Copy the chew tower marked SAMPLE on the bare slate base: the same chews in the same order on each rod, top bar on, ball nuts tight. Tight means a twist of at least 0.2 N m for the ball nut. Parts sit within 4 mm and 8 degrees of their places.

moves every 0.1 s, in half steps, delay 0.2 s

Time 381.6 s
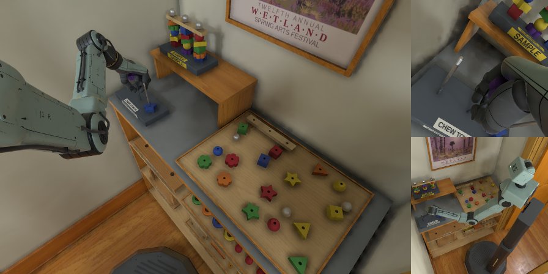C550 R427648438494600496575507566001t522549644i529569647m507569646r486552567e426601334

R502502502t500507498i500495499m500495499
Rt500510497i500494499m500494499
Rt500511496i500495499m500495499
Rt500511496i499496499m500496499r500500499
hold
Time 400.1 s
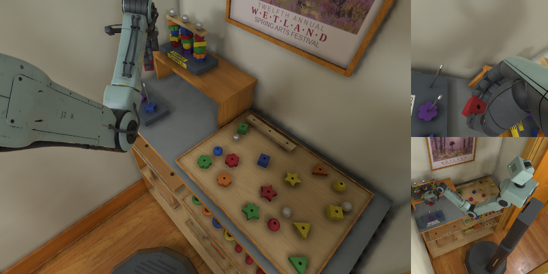C550 R443618443501600499480501598028t520531649i531579649m508578650r487551567e444600337

R443498536500464500500
R443500536502464502500
R446500534502466502500
R452500531500470500500
R463500524500476500500
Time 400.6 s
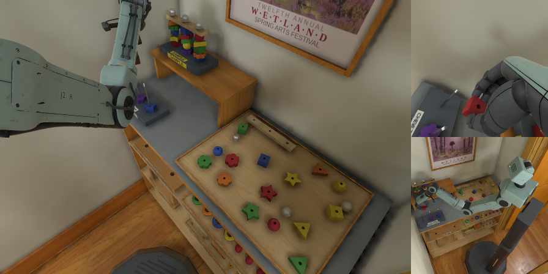C550 R426618454500600500444501583028t520531649i531579649m508578650r487551567e441590351

R474498517502484502500
R487498509502492502500
hold
hold
R489500487500498500500
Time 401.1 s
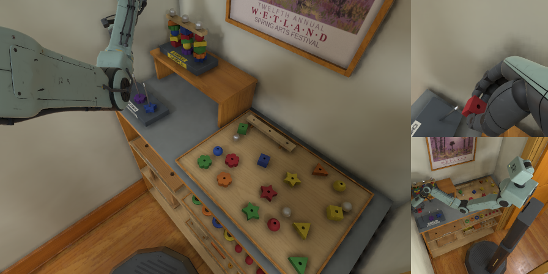C550 R419618458500600500434500575028t520531649i531579649m508578650r487551567e440585356

R477502477500496500500
R476510479500496500500
R484516486
R495516493
R500516498
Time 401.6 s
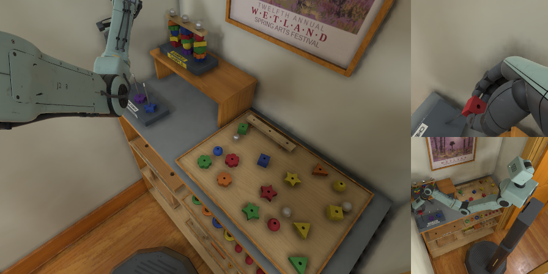C550 R415620454500600500432500573028t520531649i531579649m508578650r487551567e438588353

R502516500
R500514500
R500508500
hold
hold
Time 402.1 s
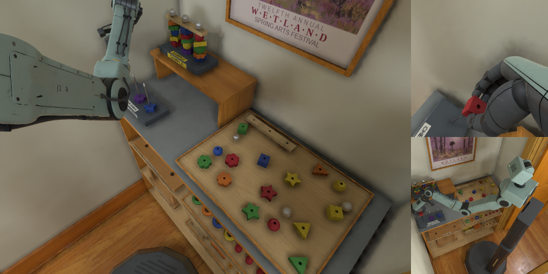C550 R415624453500600500432500573028t520531649i531579649m508578650r487551567e438589352

R500522500
R500550500
R500572500
R500580500
R500586500
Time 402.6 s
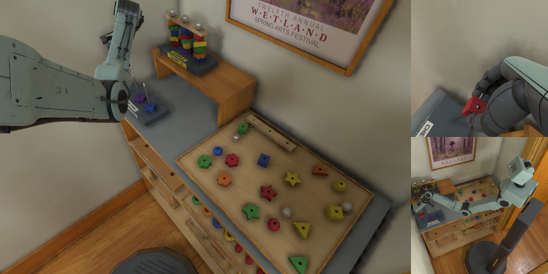C550 R415634453500600499432501573028t520531649i531579649m508578650r487551567e438590350

R500584498
R500568498
R500550500
R500526500
hold
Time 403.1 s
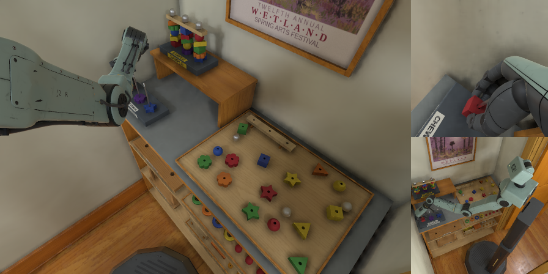C550 R415654453500600499432501573028t520531649i531579649m508578650r487551567e438591349

hold
Rt500517496i499492498m500491497
Rt500506499i499497500m500497499
Rt500499500i500501500m500501500
hold
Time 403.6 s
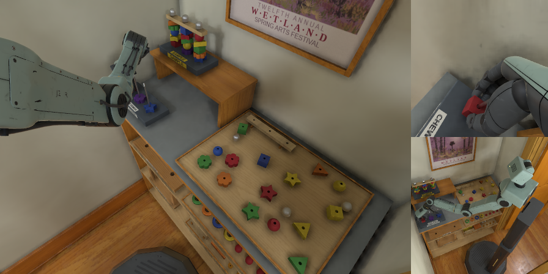C550 R415654453500600500432500573029t520531649i531579650m509578650r487551567e437591349

Ri500501500m500501500
Rt500500499i500501500
Rt500498500i500503500m500503500
Rt500496500i500505500m500507499r500499504
Ri500504500m500506499r500497507
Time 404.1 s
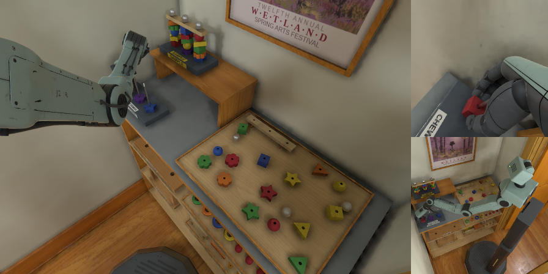C550 R415654453500600500432500573034t520528648i531581650m508581651r487551567e437591349

Rt500499500m500503500r500497508
Rr500499507
Rr500500505
R500496500r500500504
R500478500
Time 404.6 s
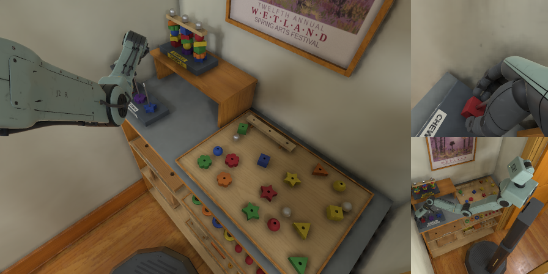C550 R415654453500600500432500573041t520526649i531585650m508586650r487548577e437591349

R502454500
R502426500
R500408498
R502400496
R509400489
